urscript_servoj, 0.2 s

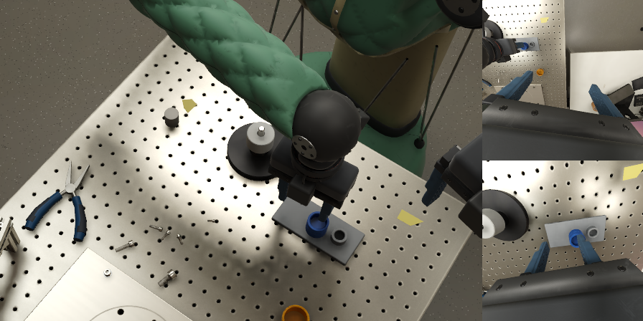R joints 112 -4 -96 98 -70 79 -100, 530 335 934, 0 1 -100, -34 94 0, 55. L joints 9 117 15 110 124 -102 25, 525 552 1194, 0 0 -100, 0 100 0, 110. Torso joints 479. Camera 953 623 1929, -35 -35 -87, -76 64 5
servoj([1.9500, -0.0753, -1.6772, 1.7166, -1.2217, 1.3818, -1.7516]) # right
rq_move(128) # right
servoj([0.1619, 2.0373, 0.2641, 1.9183, 2.1606, -1.7812, 0.4367]) # left
rq_move(0) # left
set_torso([0.479])

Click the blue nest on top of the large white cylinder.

servoj([1.9543, -0.0794, -1.6808, 1.7130, -1.2164, 1.3785, -1.7055]) # right
